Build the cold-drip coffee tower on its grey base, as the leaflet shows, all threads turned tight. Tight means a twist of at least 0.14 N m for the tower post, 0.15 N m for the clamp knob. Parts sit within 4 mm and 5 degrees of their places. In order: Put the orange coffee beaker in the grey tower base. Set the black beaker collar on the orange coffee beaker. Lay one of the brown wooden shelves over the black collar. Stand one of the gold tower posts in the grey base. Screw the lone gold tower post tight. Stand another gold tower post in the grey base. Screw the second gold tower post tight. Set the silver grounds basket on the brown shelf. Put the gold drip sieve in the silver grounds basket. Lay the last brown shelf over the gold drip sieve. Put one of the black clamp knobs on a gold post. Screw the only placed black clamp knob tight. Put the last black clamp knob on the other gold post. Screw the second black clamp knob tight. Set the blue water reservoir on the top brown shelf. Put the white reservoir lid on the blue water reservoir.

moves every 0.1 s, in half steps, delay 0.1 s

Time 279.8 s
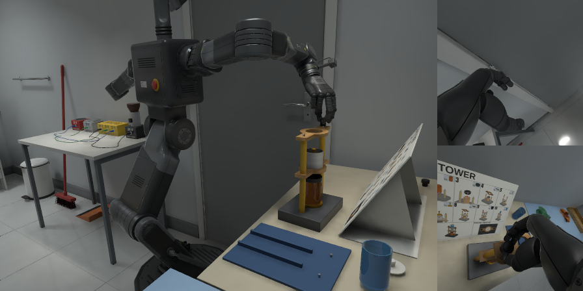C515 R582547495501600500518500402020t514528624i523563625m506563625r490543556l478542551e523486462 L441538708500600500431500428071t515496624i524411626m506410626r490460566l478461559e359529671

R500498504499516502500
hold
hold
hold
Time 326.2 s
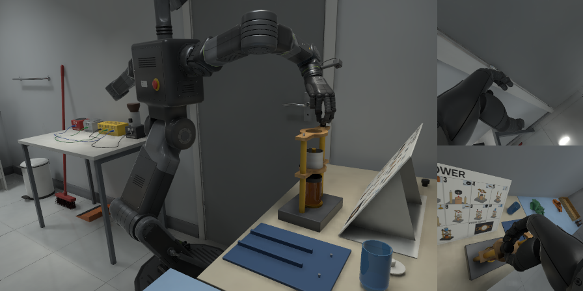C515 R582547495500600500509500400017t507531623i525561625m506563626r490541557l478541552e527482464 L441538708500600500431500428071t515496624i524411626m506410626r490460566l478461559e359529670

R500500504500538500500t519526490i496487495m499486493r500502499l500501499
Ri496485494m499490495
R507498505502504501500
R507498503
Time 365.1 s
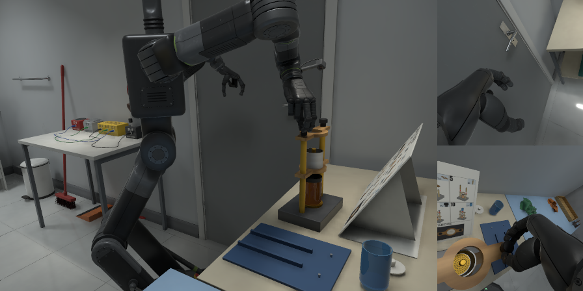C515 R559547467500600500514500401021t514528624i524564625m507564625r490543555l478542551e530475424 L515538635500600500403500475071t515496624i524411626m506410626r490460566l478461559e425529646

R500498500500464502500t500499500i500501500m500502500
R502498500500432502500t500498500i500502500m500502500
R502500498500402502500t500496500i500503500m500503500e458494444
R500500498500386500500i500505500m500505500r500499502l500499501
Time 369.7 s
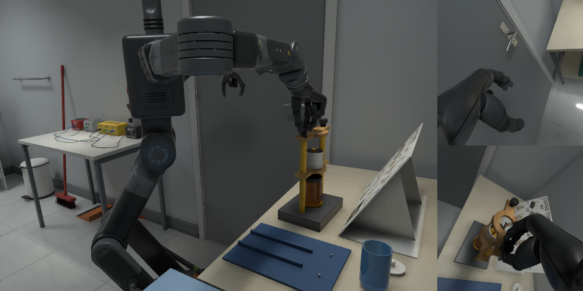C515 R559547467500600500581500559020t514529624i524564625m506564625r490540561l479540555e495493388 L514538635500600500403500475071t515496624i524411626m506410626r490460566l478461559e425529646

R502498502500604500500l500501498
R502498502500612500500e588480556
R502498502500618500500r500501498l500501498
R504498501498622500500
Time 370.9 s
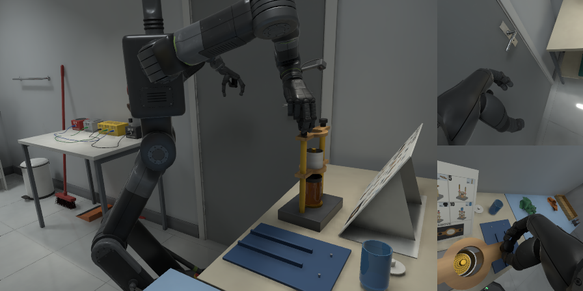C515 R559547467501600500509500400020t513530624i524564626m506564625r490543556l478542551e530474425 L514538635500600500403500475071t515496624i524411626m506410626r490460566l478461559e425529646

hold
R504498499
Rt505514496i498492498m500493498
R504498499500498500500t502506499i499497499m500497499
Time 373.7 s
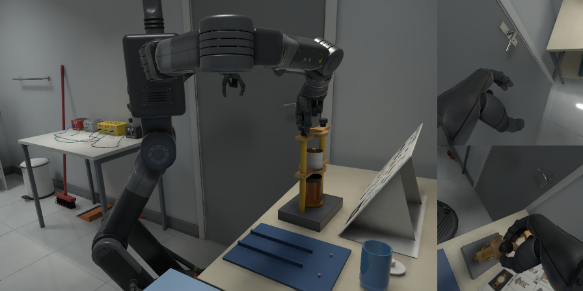C515 R560547468500600500503500600035t514522625i523572626m506572626r490540566l479539559e504492393 L515538635500600500403500475071t515496624i524411626m506410626r490460566l478461559e425529646

hold
hold
Rt501504500i500496500m500497500
Rt501506500i500493500m500495500
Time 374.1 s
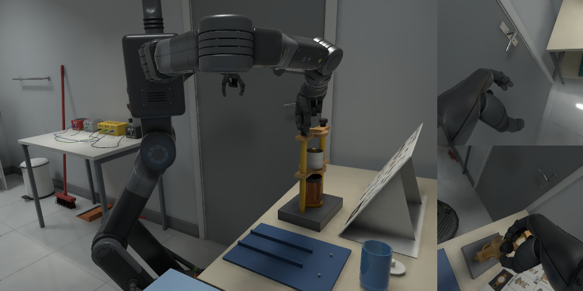C515 R559547467500600500503500600035t514522625i523572626m506571626r490540566l479539559e504492393 L514538635500600500403500475071t515496624i524411626m506410626r490460566l478461559e425529646

Rt500506500i500493500m500494500
R500500500500502500500t500506500i500493500m500494500
Rt500501500i500493500m500494500
R500500500500506500500i500498499m500494499
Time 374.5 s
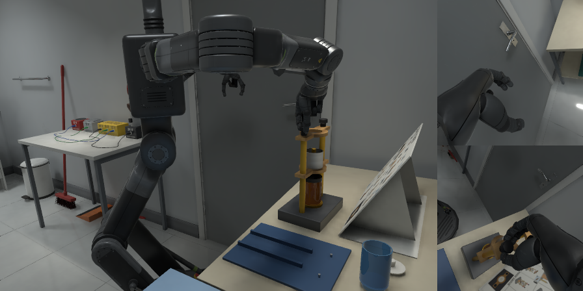C515 R559547467500600500504500600023t515527625i524564626m506564626r490540566l479539559e504492393 L515538635500600500403500475071t515496624i524411626m506410626r490460566l478461559e425529646

R502500500500524500500t500507498i499496498m500498499
R502500498500546500500t501514497i499494498m500497498r500500498l500501498
R499498496500566500500t502518495i499492498m500495497r500500497l501500497
R500498498500580500500t502514496m500496498r500500497l501501497
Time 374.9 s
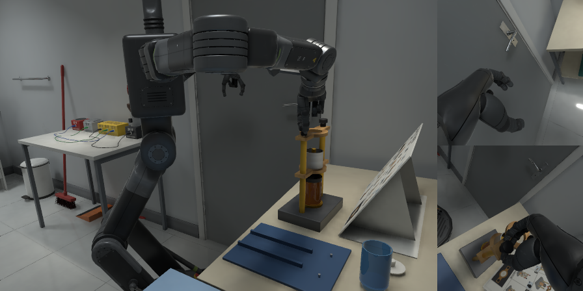C515 R559547467500600500524500597021t514528625i524563626m506563625r490540565l478539558e501492391 L515538635500600500403500475071t515496624i524411626m506410626r490460566l478461559e425529646

R500498500500586500500m500495498r500500497l501501498
R500498500500588500500t503513496i498490497m499493497r500500497l501501498
R500498500500588500500t503515496r500500497l500500498
R500498500500592500500t504517496i498489497m499492497r500500497l500500498
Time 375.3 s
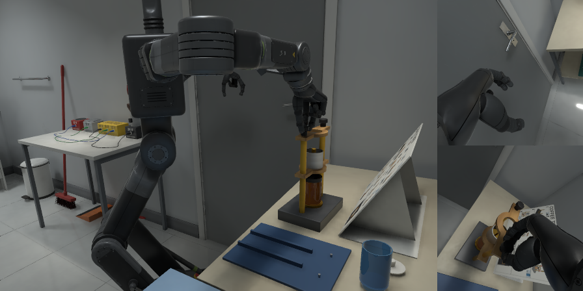C515 R559547467500600500571500570020t514528624i524563626m506563625r490540561l479540555e495493388 L515538635500600500403500475071t515496624i524411626m506410626r490460566l478461559e425529646

R502498502500594500500r500501497l500500498
R502498502500598500500t504517495l500501498
R502498502500606500500r500501498l500501498
R502498502500616500500
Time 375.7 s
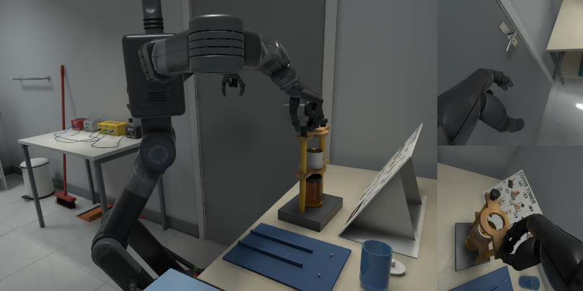C515 R559547467500600500599500515020t514528625i524563626m505563625r490541558l478541552e500492391 L514538635500600500403500475071t515496624i524411626m506410626r490460566l478461559e425529646

R502498502500620500500e604482576
R502498502498622500500m500494498r500501499l500501499
R502498502498620502500e595474598
R501498504498620502500e581452600
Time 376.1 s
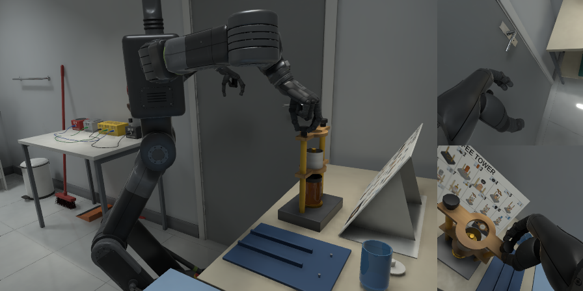C515 R559547467500600501581500441020t513528625i524562626m505563625r490542556l478542551e517490403 L514538635500600500403500475071t515496624i524411626m506410626r490460566l478461559e425529646

R500498502498620502500t506518495r499501500e563422599
R502498502496610503500e546418592
R502498502498574502500
hold
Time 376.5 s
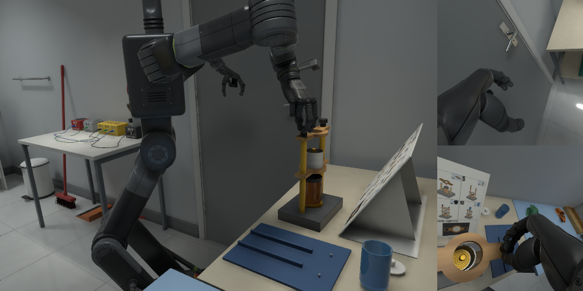C515 R559548467500600500521500402020t513528624i524563626m505563625r490542556l478542551e529478420 L515538635500600500403500475071t515496624i524411626m506410626r490460566l478461559e425529646

hold
R502498500
Rt506516495
Rt503508499i499495499m500497499
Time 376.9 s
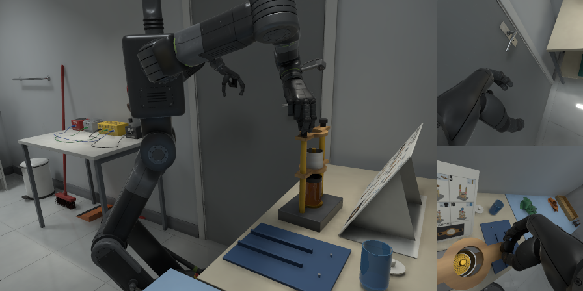C515 R559547467500600500514500401020t513529624i524563626m505563625r490543556l478542551e530476423 L514538635500600500403500475071t515496624i524411626m506410626r490460566l478461559e425529646

R502498502500498502500t499500500i500501500m500501500e501494506
R502498502500488500500t500499500e498492502
R502498502500474500500t500499500i500501500m500502500
R502500500500444502500t501498500i500502500m500502500
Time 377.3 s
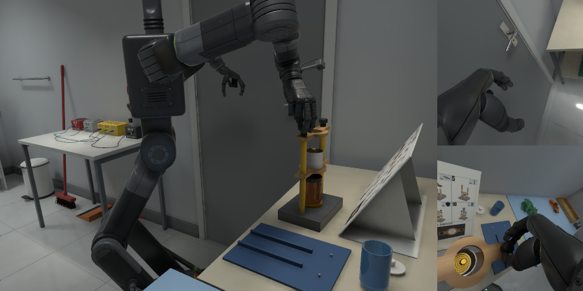C515 R559547467501600500518500402023t513527625i525565626m505565626r490543556l478542551e530476424 L515538635500600500403500475071t515496624i524411626m506410626r490460566l478461559e425529646

R502500498500410502500t500497500i500503500m500502500e466496453
R499500496500384502500t501494499i499508499m500506499r500499504l500499501
R497498496500376500500t501496500i499506499m501506499l501498505e429508412
R497500496500376500500m501503500r501497504l500498504
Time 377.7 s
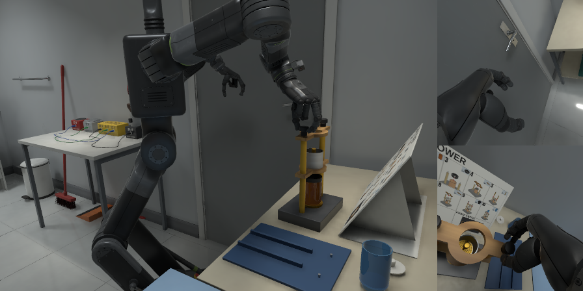C515 R560547468499600500570500429033t514523624i524570626m505570625r490542558l478541551e524475415 L515538636500600500403500475071t515496624i524411626m506410626r490460566l478461559e425529646

R498498498500374500500t501500500i500500499r500499505l501498506e400530401
R499498496500380500500i500499500r500500505
R500500498502386500500l501500504
R500500498502396500500r500500502e422534448
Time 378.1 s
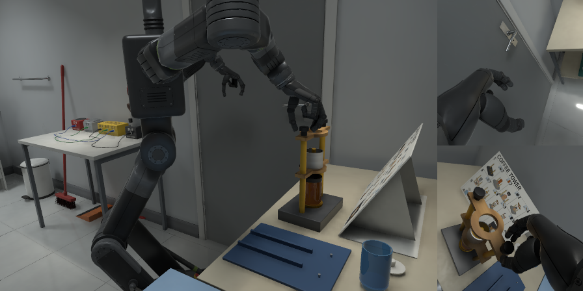C515 R559547467499600499600501501035t515522624i524572625m506572626r490540564l479539558e508480397 L514538635500600500403500475071t515496624i524411626m506410626r490460566l478461559e425529646

R502500498502404500500l500500501
R502498498502414500500
R504500497502420500500
R504500499502420500500e497520496
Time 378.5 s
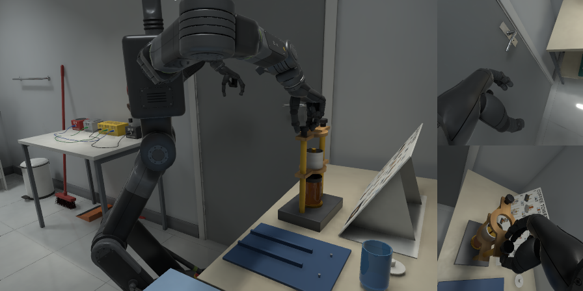C515 R559547467500600499581501559035t515522624i524571625m506572626r490540566l479539560e496485390 L514538635500600500403500475071t515496624i524411626m506410626r490460566l478461559e425529646

R504500499500420500500e510528500
R502500500500416500500e524528508
R502500500500408500500e539532516
R500498500502398500500
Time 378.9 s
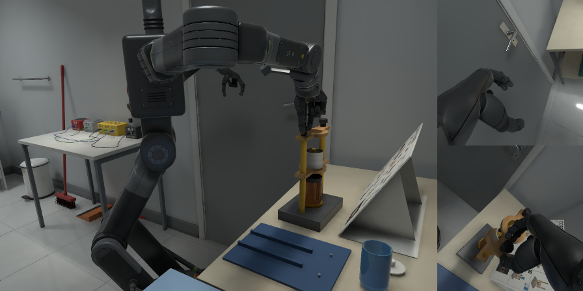C515 R559548467500600499540501592035t515522624i524571625m506572626r490540566l479539560e497489390 L514538635500600500403500475071t515496624i524411626m506410626r490460566l478461559e425529646

R500498502502420502500
R502498502502458500500
hold
R498498498500498500500
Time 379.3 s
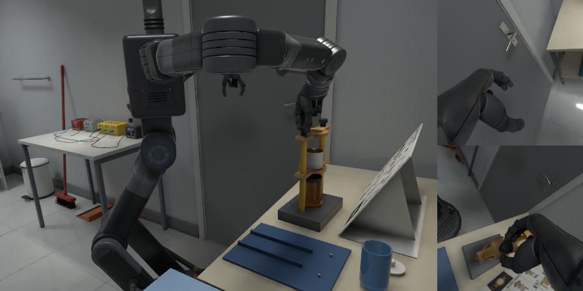C515 R560547468500600500497500600035t515522624i524571625m506572626r490540566l479539560e505492394 L515538635500600500403500475071t515496624i524411626m506410626r490460566l478461559e425529646

hold
hold
R502500500t500504500i500496500m500496500
Rt500505500i500495500m500495500
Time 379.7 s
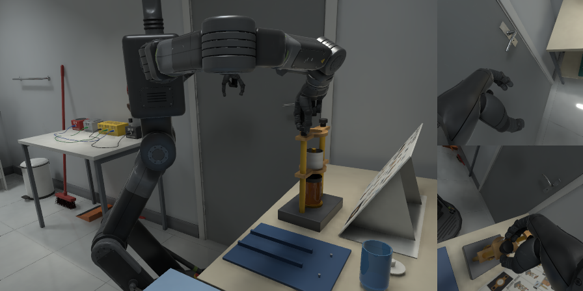C515 R559547467500600500497500600034t515522624i524571625m506572626r490540566l479539560e505492394 L514538635500600500403500475071t515496624i524411626m506410626r490460566l478461559e425529646

R502500500500502500500i500495500m500494500
Rt500504500i500495500m500494500
Rt500499500i500495500m500494500
R500500500500504500500i500499500m500494500
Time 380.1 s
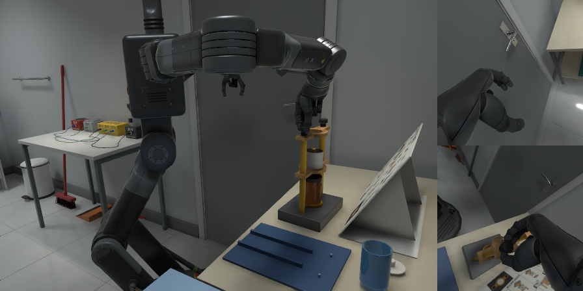C515 R559547467500600500498500600023t515527624i524565626m506564626r490540566l479539560e505492394 L515538635500600500403500475071t515496624i524411626m506410626r490460566l478461559e425529646

R500500500500524500500t501504499i500498499m500498499
R500500498500546500500t501512498i499495499m500497498r500500498l500500498
R499500496500568500500t502518496i499493498m500495497r500500497l501500497
R498500498500582500500t502512497i499495498m500496498r500500497
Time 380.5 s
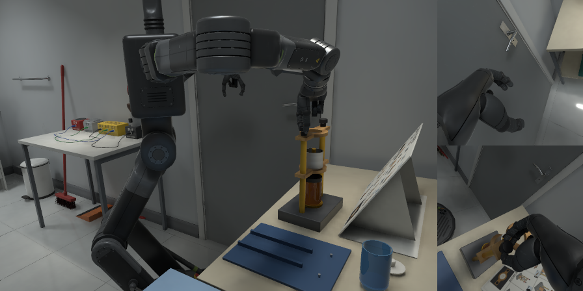C515 R559547467500600500517500599021t514527624i524564626m506563625r490540565l478539558e503493392 L515538635500600500403500475071t515496624i524411626m506410626r490460566l478461559e425529646

R500498500500590500500i499494498m500495498r500500497l501501497
R500498502500590500500t503512497i499492498m499493497r500500497
R500500502500590500500t503514496r500500497l500500498
R500500502500592500500t503515496r500501497l500500498
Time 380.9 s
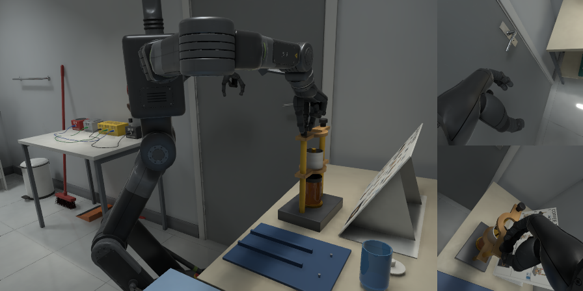C515 R559548467500600500568500574020t514528624i524564625m506563625r490540561l479540555e496493389 L515538635500600500403500475071t515496624i524411626m506410626r490460566l478461559e425529646

R500498502500594500500l500500498
R500498502500598500500t504515496r500501497l500501498
R500498502500608500500e569480539
R502498502498616500500
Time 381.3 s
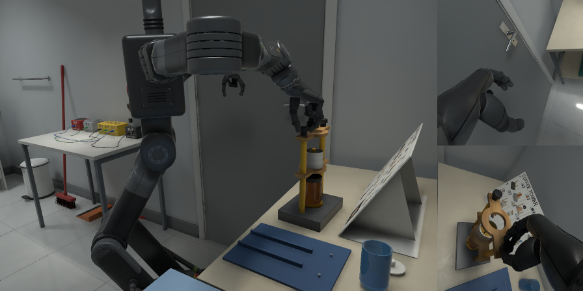C515 R559548467499600501598501520020t513529624i524564625m506563625r490541557l478540552e499493390 L514538635500600500403500475071t515496624i524411626m506410626r490460566l478461559e425529646

R503498504498620500500i498492497r500501499l500501499
R503498504498620500500
R503498504498620500500e599484595
R503498504498620500500e586456601
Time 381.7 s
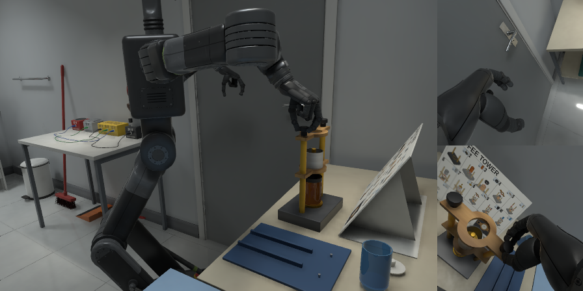C515 R559548467500600502584501446020t513528624i523564625m506563625r490542556l478541551e516489402 L514538635500600500403500475071t515496624i524411626m506410626r490460566l478461559e425529646

R503498504496620501500e570426602
R502498502496610501500e547418589
R502496502498572500500t506515496i499492498r499501499
hold
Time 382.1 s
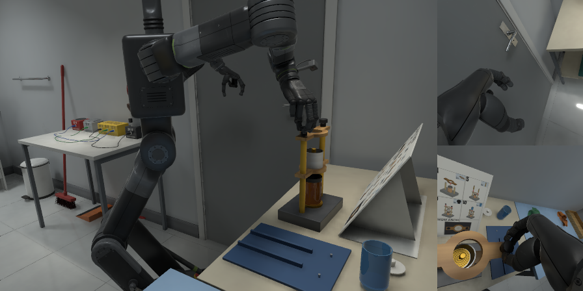C515 R559548467501600500526500403020t513529624i523564625m506563625r490542556l478542551e529479420 L514538635500600500403500475071t515496624i524411626m506410626r490460566l478461559e425529646

hold
R504498499500500502500
hold
Rt505513497i499492498
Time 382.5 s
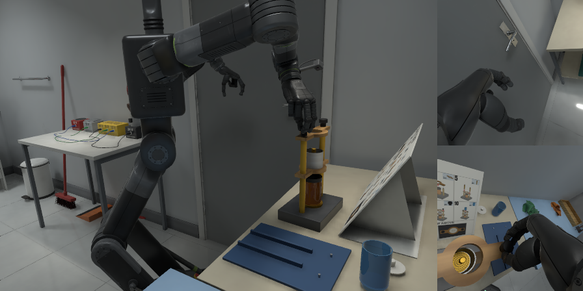C515 R559548467501600500519500402020t514529624i524564625m506563625r490543556l478542551e530477422 L514538635500600500403500475071t515496624i524411626m506410626r490460566l478461559e425529646

R504498501500498500500t502506499i499496499m500497499
R504498501500496500500t500499500i500501500m500501500
R504498501500484502500t500499500
R504498501500472502500t500498500i500502500m500502500
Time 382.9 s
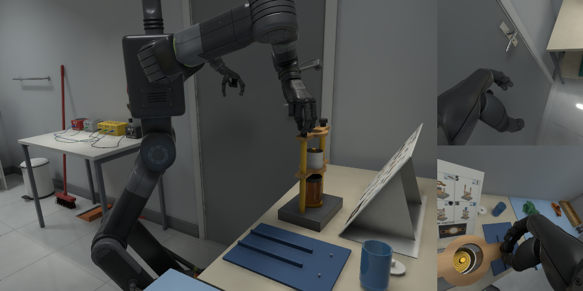C515 R559548467501600500521500402023t513527624i524565626m505564625r490543556l478542551e530477422 L514538635500600500403500475071t515496624i524411626m506410626r490460566l478461559e425529646

R502500500500442502500t501498500i500502500m500502500e479490473
R500500498500412500500t501496500i500504500m500503500
R499498496500388500500t501496500i500505500m500506499r500498504l501498502
R497498496500382500500m501505500r500499504l501497503e426510411
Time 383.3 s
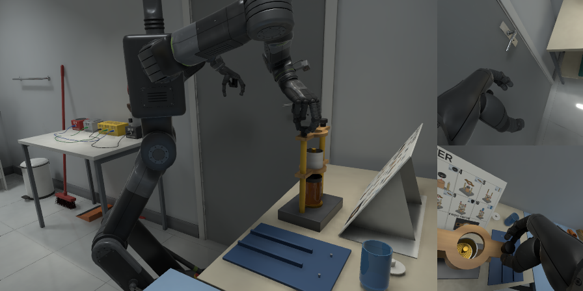C515 R560548468500600500560500420029t514524624i524569626m505568626r490543556l478541551e526475417 L515538636500600500403500475071t515496624i524411626m506410626r490460566l478461559e425529646

R497498496500382500500m501503500r500498507l500499505
R498500498500380500500l500500504
R500500498500384500500r500500504e400538413
R502500498500390498500r500500502l501500502
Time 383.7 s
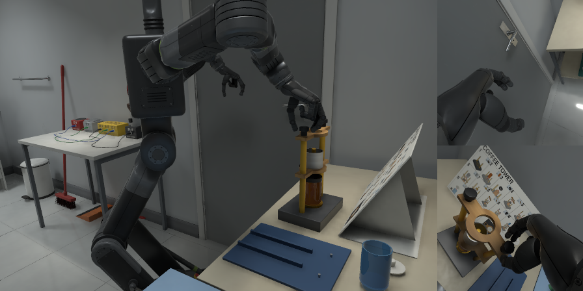C515 R559548468499600500599501485035t514522624i524572626m506572625r490540563l478540557e512479400 L514538635500600500403500475071t515496624i524411626m506410626r490460566l478461559e425529646

R502498498502398500500r500500502
R502500498502406500500l500500502
R502498498502414500500r500500501
R504500497502418500500l500500501
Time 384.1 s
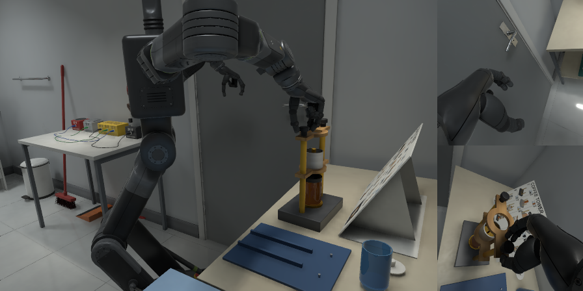C515 R559548467500600499587501549035t514522624i524572626m506572625r490540565l478539559e498485390 L514538635500600500403500475071t515496624i524411626m506410626r490460566l478461559e425529646

R504498499502420502500e500514498
R504498499502418500500
R502500500500414500500e526522510
R502500500500406500500e541528517
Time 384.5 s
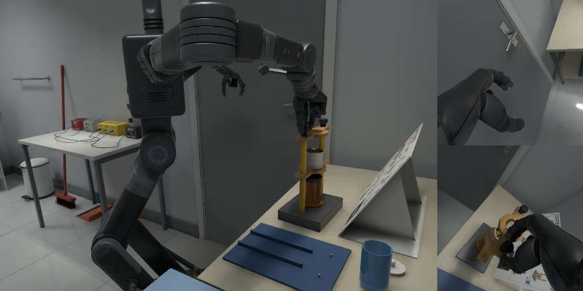C515 R559547467500600500550500586035t514522624i524572626m506572625r490540566l478539559e496488389 L514538635500600500403500475071t515496624i524411626m506410626r490460566l478461559e425529646

R500500500500410502500
R500498502502442500500
R502500502502476500500
R500500500
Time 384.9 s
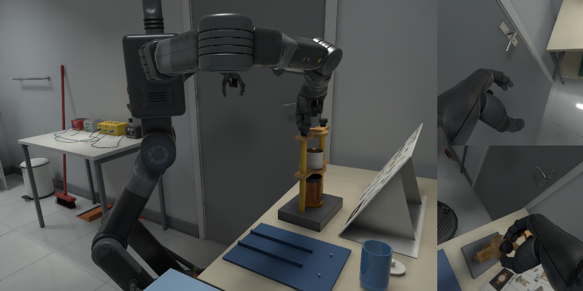C515 R559547467500600500505500600035t514522624i524572626m506572625r490540566l478539559e504492393 L515538635500600500403500475071t515496624i524411626m506410626r490460566l478461559e425529646

hold
hold
hold
Rt501504500i500495500m500496500
Rt501505500i500494500m500495500
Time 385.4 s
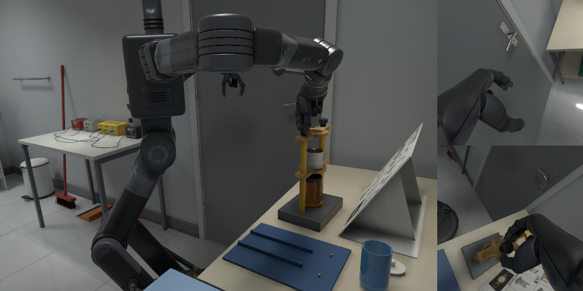C515 R559547467500600500504500600035t514522624i524572626m506572625r490540566l478539559e504492393 L514538635500600500403500475071t515496624i524411626m506410626r490460566l478461559e425529646

Ri500494500m500495500
Rt500504500i500494500m500495500
R500498498500502500500t500499500i500494500m500495500
R500498500500506500500t500498500i500499500m500495500
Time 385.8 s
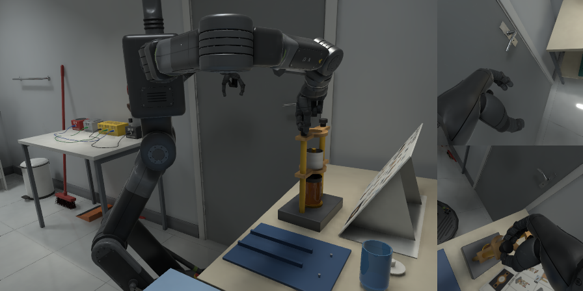C515 R559548467500600500505500600024t515526624i524565626m506566625r490540566l478539559e504492393 L515538635500600500403500475071t515496624i524411626m506410626r490460566l478461559e425529646

R500500500500524500500m500495500
R500500498500546500500t501507499i499494499m500498499
R499500496500568500500t501512498i499492498m500497498r500500497l501500498
R499500496500580500500
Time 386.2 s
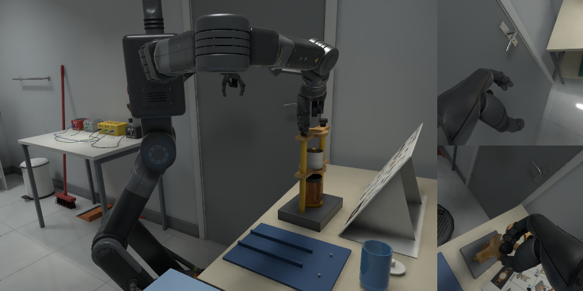C515 R559548468500600500519500598023t515525624i524563626m506562626r490540566l478539559e501492391 L515538635500600500403500475071t515496624i524411626m506410626r490460566l478461559e425529646

R500498498500586500500t502511497i499492497m499494497r500500497l501501497
R500500500500586500500t502512497i499491497m499493497r500500497e478492489
R500500500500586500500t503514497i498490497m500492497l501500498
R500498500500590500500t503515496m500493497r500500497l500500498
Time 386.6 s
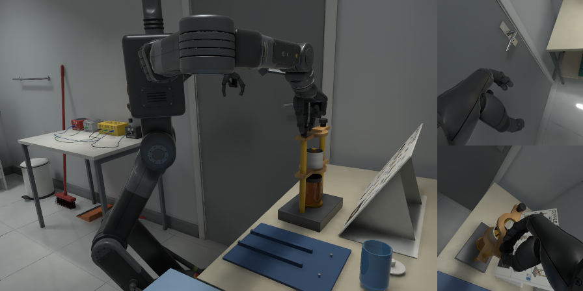C515 R559548467500600500566500575020t514528624i524563626m506563625r490540562l479540556e495492388 L514538635500600500403500475071t515496624i524411626m506410626r490460566l478461559e425529646

R500498500500594500500l500500498
R500498500498600500500i498490497r500501497l500500498
R500498502498610500500
R500498502498616500500r500501498l500501498
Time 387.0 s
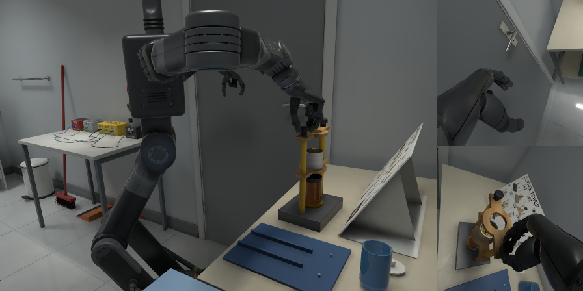C515 R559548467499600501597501524020t514528624i524563626m506562625r490540559l479540554e500490391 L515538635500600500403500475071t515496624i524411626m506410626r490460566l478461559e425529646

R500498502498620498500
R500498502498622498500e604480588
R500498502498620500500t504514496r500501499l500501499e593478594
R501498504498622502500e579452596
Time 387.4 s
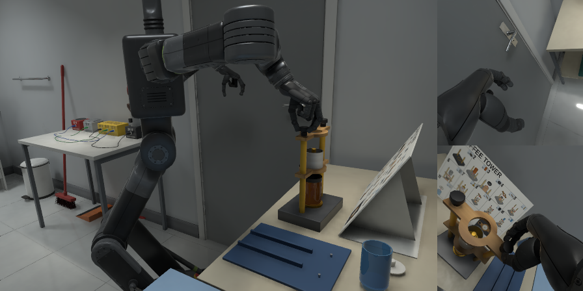C515 R559548467500600501586500450020t514528624i524563626m506562625r490541557l478541552e517488404 L515538635500600500403500475071t515496624i524411626m506410626r490460566l478461559e425529646

R501498504498620502500e563434601
R503498504498610500500e543420590
R502496502498572500500
R502496502
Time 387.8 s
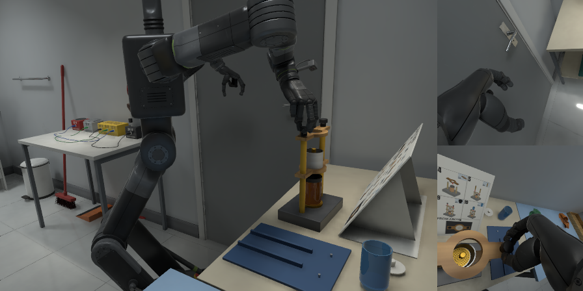C515 R559548467500600501527500404020t514528624i524563626m506562625r490542556l478542551e529477421 L515538635500600500403500475071t515496624i524411626m506410626r490460566l478461559e425529646

R502498502500508502500
hold
Rr500501499
R502496502500498500500t502507499i499495499m500497499r500501500
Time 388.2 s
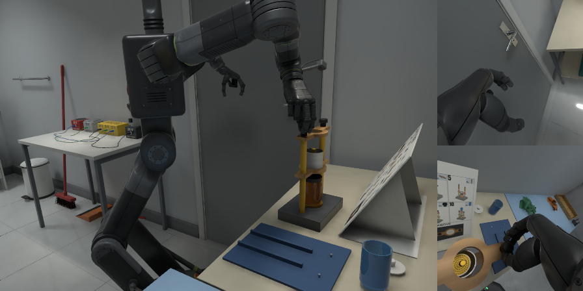C515 R559548467500600500512500401020t514528624i524563626m506563625r490542556l478542551e530475424 L514538635500600500403500475071t515496624i524411626m506410626r490460566l478461559e425529646

R502498502500496500500t500499500i500501500m500501500r500499500
R502498502500486500500r500499500
R502498502500474502500t500498500i500501500m500501500e493490495
R502498502500444502500t500498500i500502500m500502500
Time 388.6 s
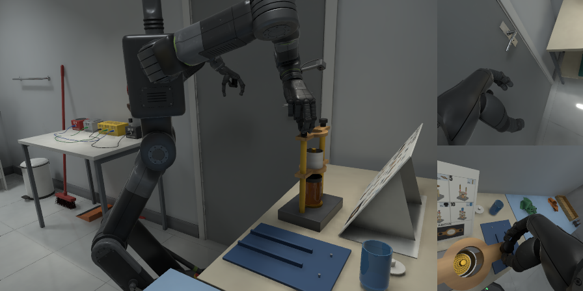C515 R559548467501600500515500401023t513526624i524565626m506564625r490542556l478542551e530475424 L514538635500600500403500475071t515496624i524411626m506410626r490460566l478461559e425529646

R502500500500410500500t500497500i500503500m500503500
R500500498500386500500t501496500i500507499m500506499r500500503l500499501e447498428
R497500496500376500500m500506499r500499503l501498505
R498498498500374500500m500504500r500499507l500499504
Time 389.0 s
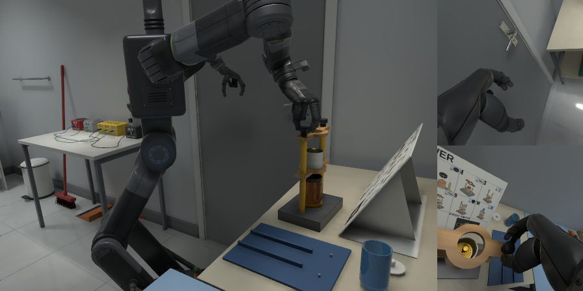C515 R560548468500600500561500421030t513523624i524568626m506569625r490542557l478542551e524474416 L515538636500600500403500475071t515496624i524411626m506410626r490460566l478461559e425529646

R497498496500374500500t501500500i500501500m500501500l501498504e401552393
R499498496500380500500r500500503l501499504
R501500496500386500500i500499500m500499500r500500502l501499503
R502500498502394500500r500500502
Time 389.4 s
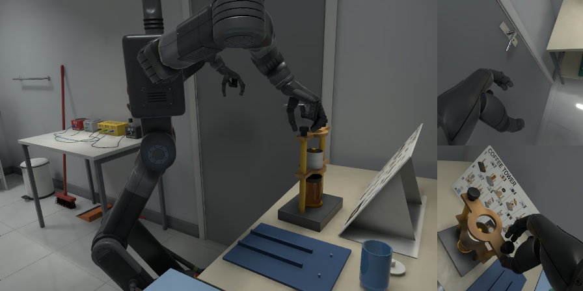C515 R559548467499600500600501491035t515522624i524572625m506572625r490541563l479539557e508481397 L514538635500600500403500475071t515496624i524411626m506410626r490460566l478461559e425529646

R502500498502404500500l500500501
R502498498502410500500r500500502l500500501
R502498500502416500500
R504498499502418500500
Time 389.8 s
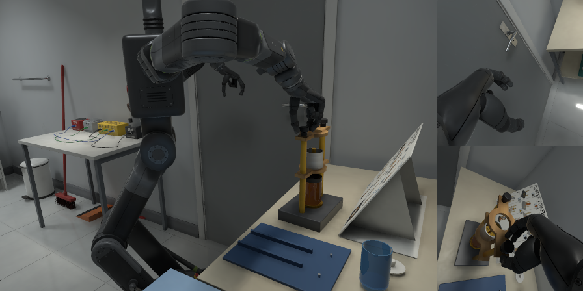C515 R559548467500600499584501553035t515522624i524571625m506572625r490541565l479539559e496487389 L514538635500600500403500475071t515496624i524411626m506410626r490460566l478461559e425529646

R504500499502420500500e513514506
R504500499502416500500
R502500500500410500500e537522516
R502498500500402500500
